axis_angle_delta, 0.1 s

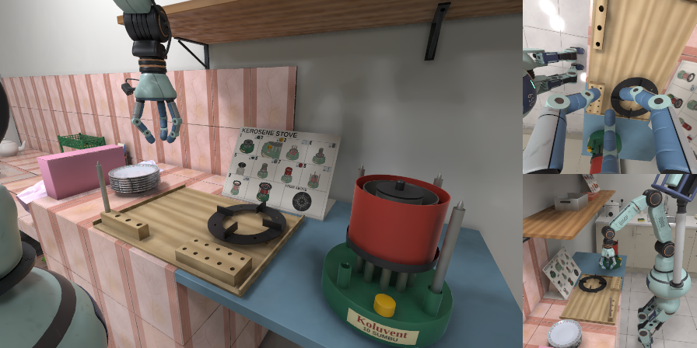R 377 157 295, 0 -1 -100, 93 -36 0, 34, tips 0 -25 147, 22 12 146, -22 13 146. Base. Camera -50 -365 406, 83 45 -32, 48 -88 1

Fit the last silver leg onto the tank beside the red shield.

position: -1.1 5.4 -0.6; rotation: 0.41 0.13 -0.90 1.7; gripper: 3.4; thumb: 0.0 0.0 0.0; index: 0.0 0.0 0.0; middle: 0.0 0.0 0.0
base: 0.0 0.0 0.0
